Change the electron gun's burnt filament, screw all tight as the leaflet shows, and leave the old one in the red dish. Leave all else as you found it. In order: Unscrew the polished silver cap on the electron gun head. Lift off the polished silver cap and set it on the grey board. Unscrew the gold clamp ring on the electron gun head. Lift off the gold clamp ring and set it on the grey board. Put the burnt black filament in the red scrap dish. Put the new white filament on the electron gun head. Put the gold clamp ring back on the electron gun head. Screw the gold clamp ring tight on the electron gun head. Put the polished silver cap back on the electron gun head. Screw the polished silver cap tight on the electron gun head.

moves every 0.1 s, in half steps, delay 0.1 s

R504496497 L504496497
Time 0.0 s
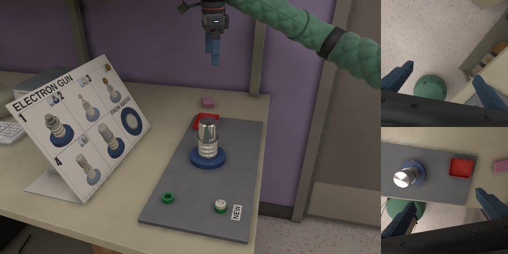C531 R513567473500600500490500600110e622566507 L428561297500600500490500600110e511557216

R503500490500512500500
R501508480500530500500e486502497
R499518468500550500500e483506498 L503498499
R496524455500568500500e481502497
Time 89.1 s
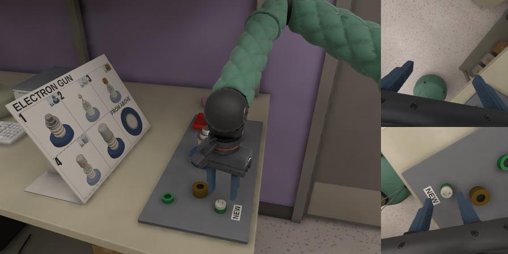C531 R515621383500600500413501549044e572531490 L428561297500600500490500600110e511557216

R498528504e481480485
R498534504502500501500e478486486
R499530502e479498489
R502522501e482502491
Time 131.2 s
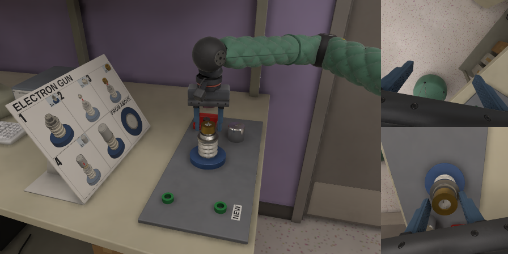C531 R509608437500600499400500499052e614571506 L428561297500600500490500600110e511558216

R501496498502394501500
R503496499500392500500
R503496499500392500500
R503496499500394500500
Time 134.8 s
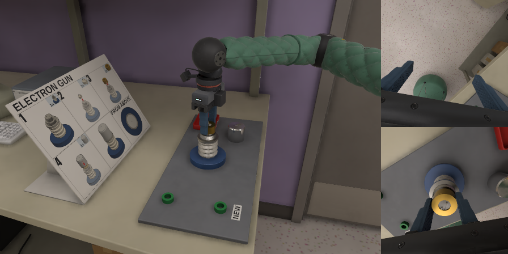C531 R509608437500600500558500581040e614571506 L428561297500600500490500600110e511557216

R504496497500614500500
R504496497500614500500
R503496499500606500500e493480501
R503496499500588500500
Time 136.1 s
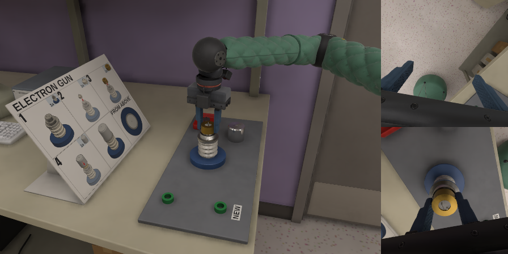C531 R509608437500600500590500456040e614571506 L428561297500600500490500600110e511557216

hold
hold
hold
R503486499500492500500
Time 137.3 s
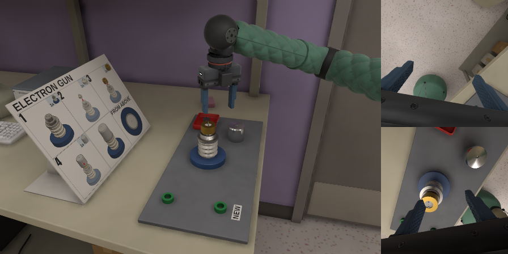C531 R518596448500600499589501546074e621582505 L428561297500600500490500600110e511557216

R553506554501402498500
R548510550501402498500e550536490
R542522544503402499500e557520494
R537530537503402499500e551520493
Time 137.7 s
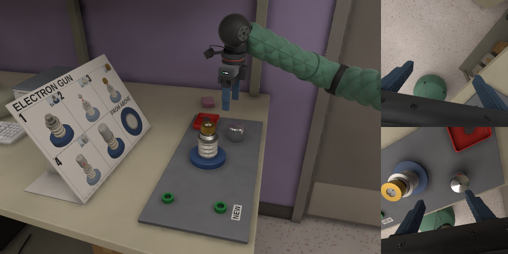C531 R527598458500600499544501590074e632597503 L428561297500600500490500600110e511557216

R532538530501402498500e543526491
R523544521500408500500e534518491
R515548515500416500500e536506496
R510544507502432501500e530482502
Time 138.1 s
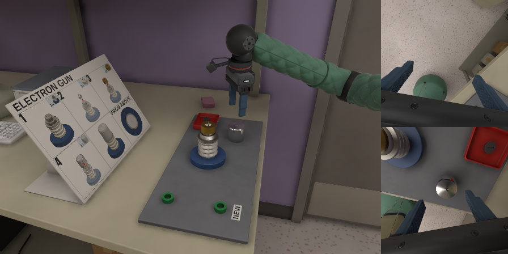C531 R534608465500600499470501595074e643603500 L428561297500600500490500600110e511557216

R505534503502448501500e518472505
R504524500502464501500
R503514499500476500500
hold
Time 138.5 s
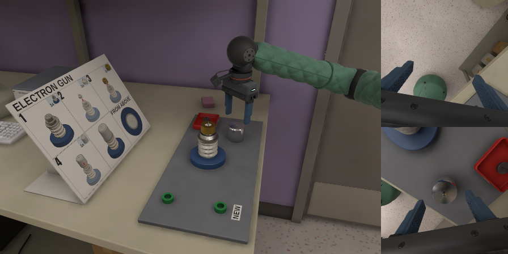C531 R535615466500600500439500579074e649601500 L428561297500600500490500600110e511557216

hold
hold
R502512496
R502530496
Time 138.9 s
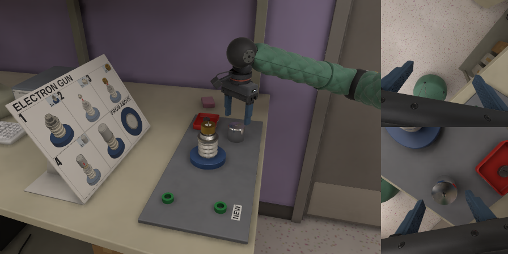C531 R534616466500600500437500578074e649601500 L428561297500600500490500600110e511557216

R503540499
R503540499
R501538498
R501530498
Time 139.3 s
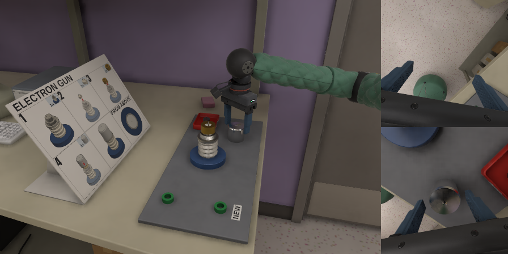C531 R534625466500600500437500578074e651603499 L428561297500600500490500600110e511557216

R502520496
R503512499
R503504499
R503500499500500500460
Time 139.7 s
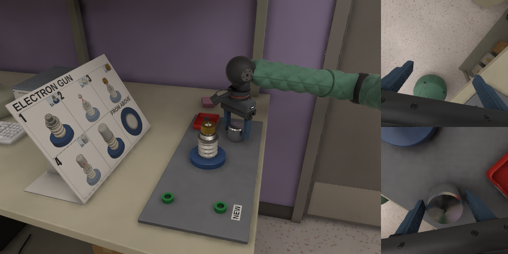C531 R534629466500600500437500578074e653604499 L428561297500600500490500600110e511557216

R501498498500500500460
R501498498500500500460
R503496499500500500460
R503496499500500500490
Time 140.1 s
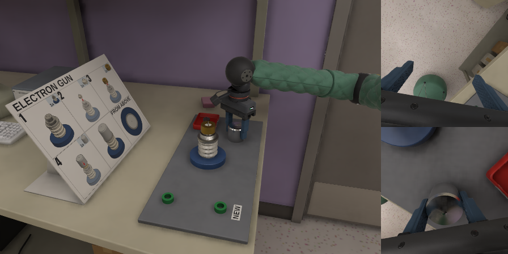C531 R534630466500600500437500578056e653604499 L428561297500600500490500600110e511557216

R503496499500500500490
R503494499500498500490
R503482499500490500500e492484507
R502468496500476500500e488480510
R502454496502456501500e481476510
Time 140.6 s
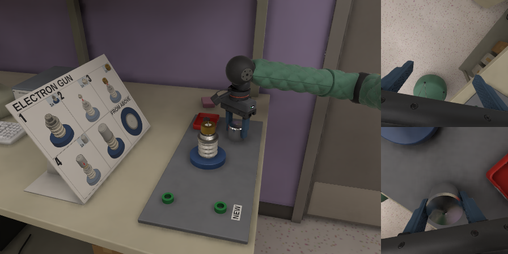C531 R534628466501600500433501575056e653604499 L428561297500600500490500600110e511557216

R501446498502440501500e483478511
R501444498500434500500
R501450498500438500500
R503464499500454500500
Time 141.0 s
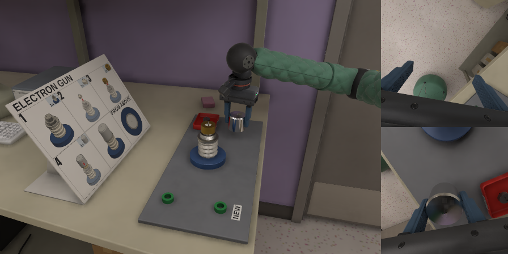C531 R534618466500600500409500541056e651600500 L428561297500600500490500600110e511557216

R503474499500470500500
R503484499500486500500
hold
hold
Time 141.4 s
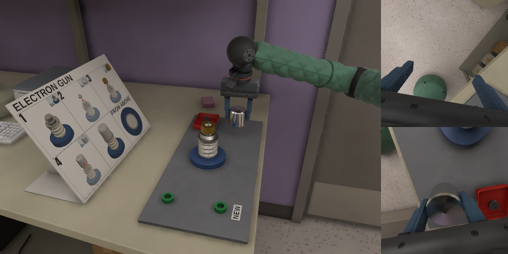C531 R534615466500600500403500523056e649599501 L428561297500600500490500600110e511557216

R501478498500484500500
R500458496500466500500
R497436492500442500500e469468513
R493426487500424500500e460460516
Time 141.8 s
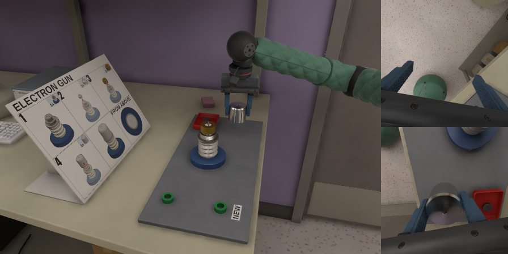C531 R534611466500600500401500511056e648598501 L428561297500600500490500600110e511557216

R482426477500412500500e451456517
R471434465500406500500e439446518
R458448451500400500500e432436519
R448462439500400500500e424428517
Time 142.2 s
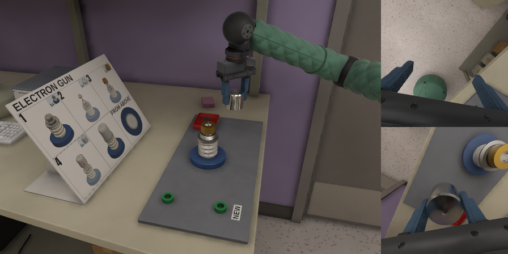C531 R529596460500600500416500445056e639590504 L428561297500600500490500600110e511557216

R443478432500404500500e423424514
R442488429499412502500
R446494434499422502500
R455496443499432502500
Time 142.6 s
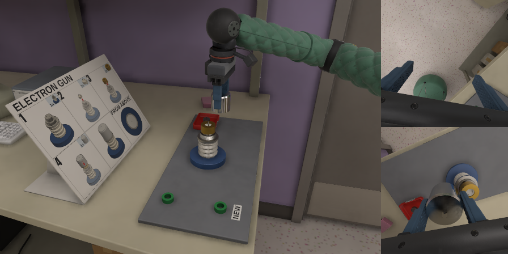C531 R517593447501600500468500405056e624576506 L428561297500600500490500600110e511557216

R463498454499444502500
R473500466499454502500
R484504478500468500500
R493506487500478500500
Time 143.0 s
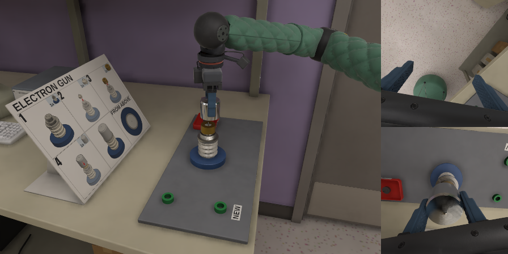C531 R510594438500600500506500400056e614566506 L428561297500600500490500600110e511557216

hold
hold
R501494498499500502500
hold
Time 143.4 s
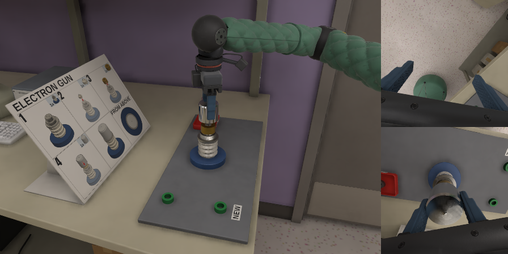C531 R509595437500600500513500401056e612564506 L428561297500600500490500600110e511557216

hold
R504514500
R504532500
R504542500
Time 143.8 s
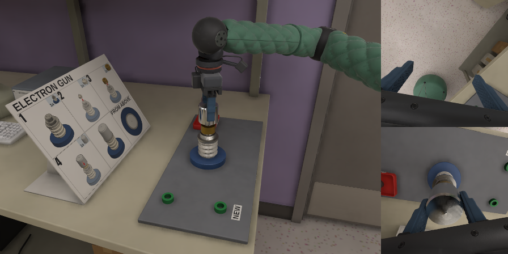C531 R509598437500600500513500401056e613565506 L428561297500600500490500600110e511557216

R503542499
R504532497
R503520499
R503510499
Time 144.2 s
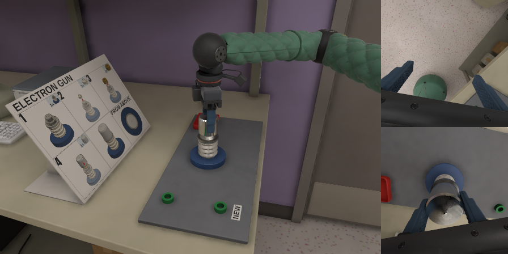C531 R509606437500600500513500401056e614567506 L428561297500600500490500600110e511557216

R501504498
R502502496
R503500499
R503498499
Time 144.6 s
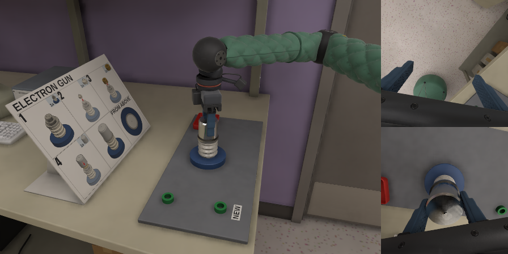C531 R509608437500600500513500401056e614568506 L428561297500600500490500600110e511557216

hold
hold
R503498499500546500500
R504498497500592500500
R504498497500616500500
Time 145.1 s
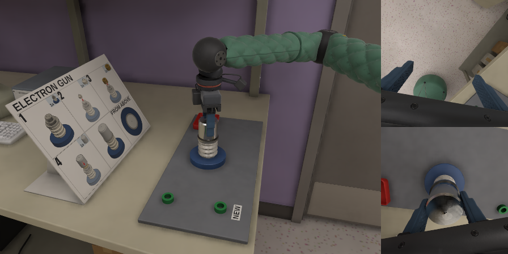C531 R509608437500600500502500400056e614568506 L428561297500600500490500600110e511557216

R503498499500616500500
R503498499500616500500
R503498499500616500500
R503498499500616500500e491484500 Le499502515
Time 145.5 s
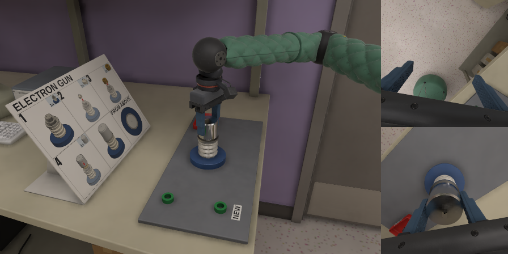C531 R509608437500600500428500431056e614568506 L428561297500600500490500600110e511557216

R503498499500616500500
R503498499500618500500
R503498499500614500500
R503498499500616500500
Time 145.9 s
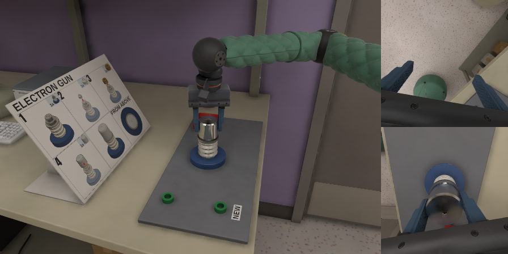C531 R509608437500600500400500508056e614567506 L428561297500600500490500600110e511557216

R503498499500616500500
R503498499500616500500
R503498499500616500500
R503498499500614500500
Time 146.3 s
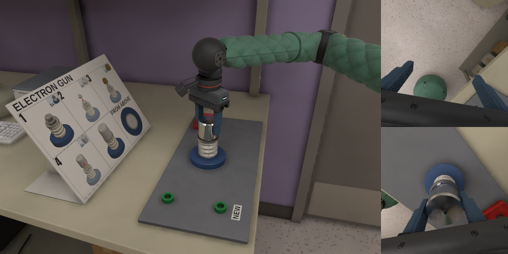C531 R509609437500600500439500579056e614568506 L428561297500600500490500600110e511557216

R503498499500614500500e493484501 Le499502515
R503498499500616500500
R503498499500618500500
R503498499500618500500
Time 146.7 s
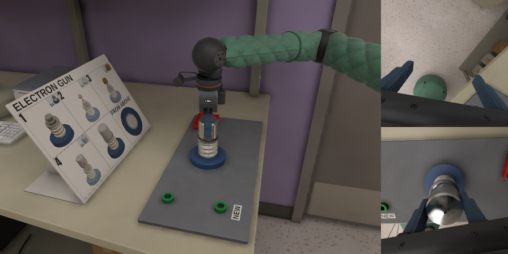C531 R509609437500600500517500599056e614567506 L428561297500600500490500600110e511557216

R503498499500618500500
R503498499500616500500
R503498499500616500500
R503498499500616500500
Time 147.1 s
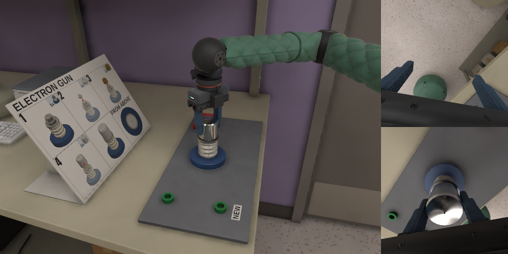C531 R509609437500600500579500561056e614568506 L428561297500600500490500600110e511557216

R503498499500610500500
R503498499500570500500
hold
R503496499500504500500
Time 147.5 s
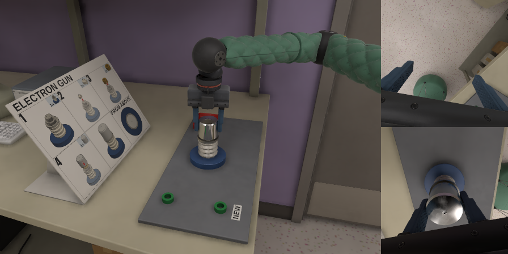C531 R509609437500600500599500485056e614568506 L428561297500600500490500600110e511557216

hold
R503498499500500500514
R503498499500500500510
hold
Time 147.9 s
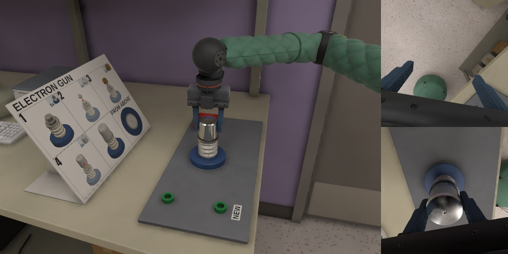C531 R509609437500600500598500483064e614568506 L428561297500600500490500600110e511557216

hold
R504496497500492500500
R504496497500452500500
R501496498500410500500
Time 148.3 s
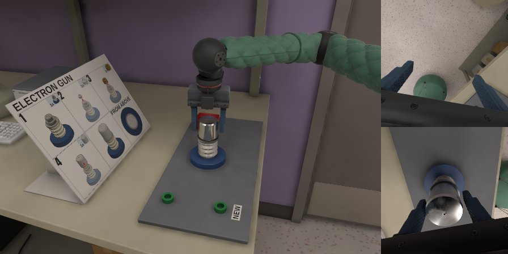C531 R509609437500600500599500488066e614568506 L428561297500600500490500600110e511557216

R501496498500388500500
R501496498500384500500
R503496499500384500500
R503496499500384500500
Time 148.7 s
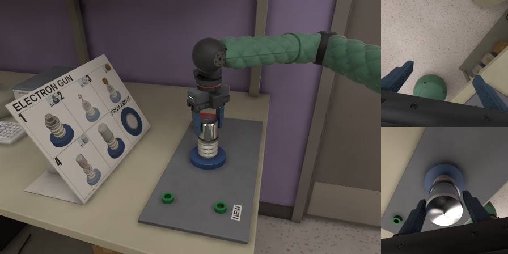C531 R509609437501600500578500562066e614569506 L428561297500600500490500600110e511557216

R504496497499386502500
R502496496499384502500e491486500
R503496499500382500500
R503496499502382501500
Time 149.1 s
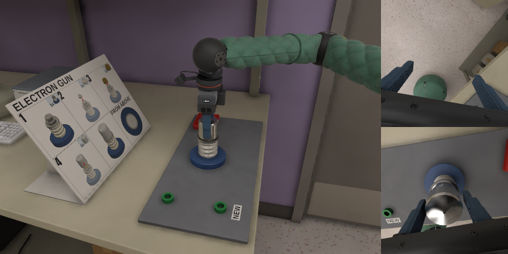C531 R509609437500600500507500600066e614569506 L428561297500600500490500600110e511557216

R501496498502384501500
R502496496500386500500
R503496499500382500500
R503496499500386500500e489486499
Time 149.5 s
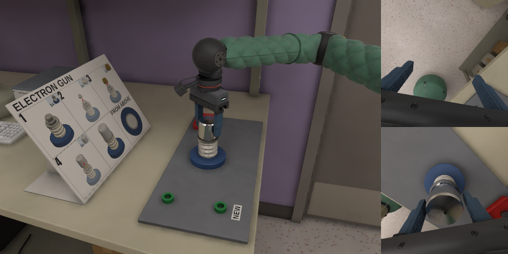C531 R509609437500600500430500572066e614569506 L428561297500600500490500600110e511557216

R503496499500384500500
R502496496500382500500
R501496498500386500500
R503496499502384501500
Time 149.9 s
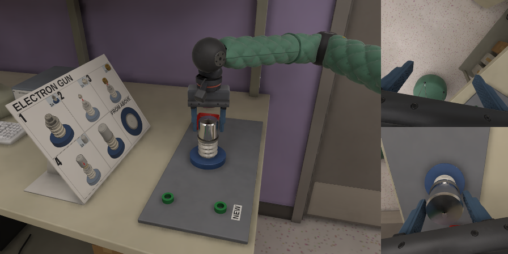C531 R509609437500600500400500496066e614569506 L428561297500600500490500600110e511557216

R503496499500386500500e492482503
R504496497500386500500
R504498497500384500500
R501494498499384502500
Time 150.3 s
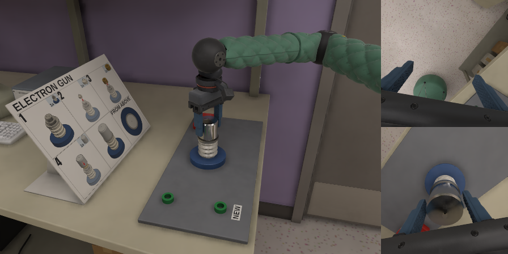C531 R509609437501600500428501431066e614568506 L428561297500600500490500600110e511557216

R501496498500382500500
R503496499500390500500
R503496499500432500500
R503496499500472500500
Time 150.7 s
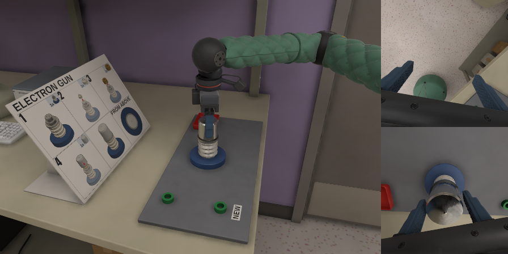C531 R509609437500600500508500400066e614569506 L428561297500600500490500600110e511557216

hold
R502496496500500500460
R504498497499500502460
R503498499499500502460
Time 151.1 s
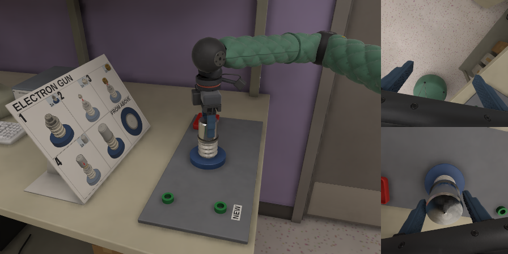C531 R509609437501600500514500401066e614569506 L428561297500600500490500600110e511557216

R503496499500500500460
R503496499500508500490
R503496499500546500490
R503496499500590500490
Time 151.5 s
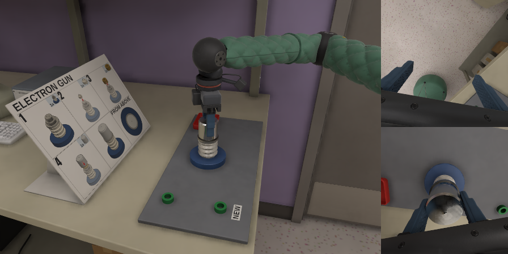C531 R509609437500600500509500400056e614569506 L428561297500600500490500600110e511557216

R503496499500612500500
R503496499500614500500e490478502
R503496499500616500500
R503496499500622500500
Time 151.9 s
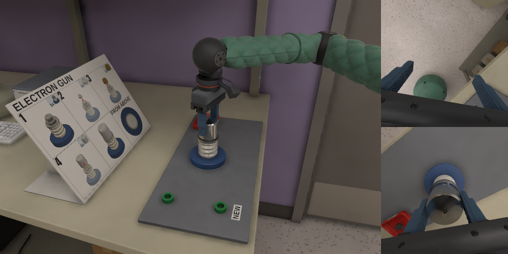C531 R509609437500600500437500422056e614569506 L428561297500600500490500600110e511557216

R503496499500618500500
R503496499500616500500
R503496499500616500500
R503496499500618500500
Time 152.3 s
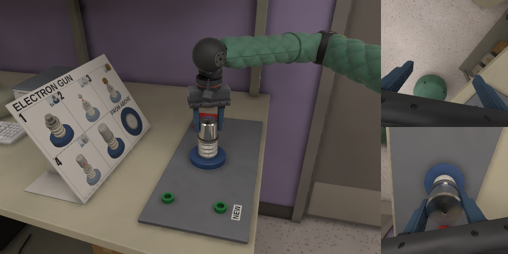C531 R509609437500600500400500497056e614568506 L428561297500600500490500600110e511557216

R503496499500616500500
R503496499500616500500
R503496499500618500500
R503496499500618500500
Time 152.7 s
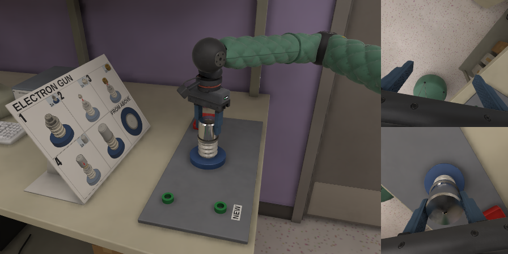C531 R509609437500600500431500572056e614569506 L428561297500600500490500600110e511557216

R503496499500614500500
R503496499500614500500e492480503
R503496499500616500500
R503496499500618500500
